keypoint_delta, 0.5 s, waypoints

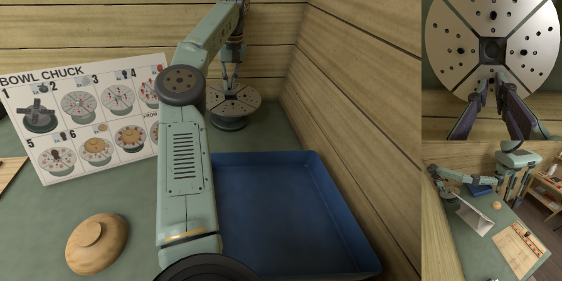R 70 356 655, 0 100 0, -100 0 -7, 14. Base. Head -2 45. Camera 1330, 0 71 71, 100 0 0

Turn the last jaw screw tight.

R496501497489500530511500472 B500500500 E499500
